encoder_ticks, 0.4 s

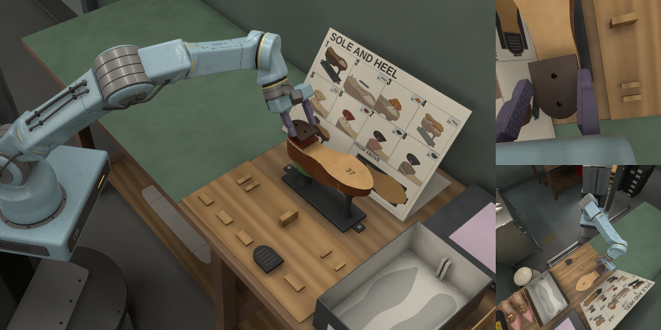R joints 4 46 49 77 132 -90 125, 692 148 172, 46 -41 -79, -65 -76 1, 50. Torso joints 419. Base. Camera 752 -812 1073, -12 67 -73, 98 17 0
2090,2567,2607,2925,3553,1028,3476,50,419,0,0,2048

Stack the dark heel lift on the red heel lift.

2086,2572,2605,2923,3548,1031,3478,46,419,0,0,2048
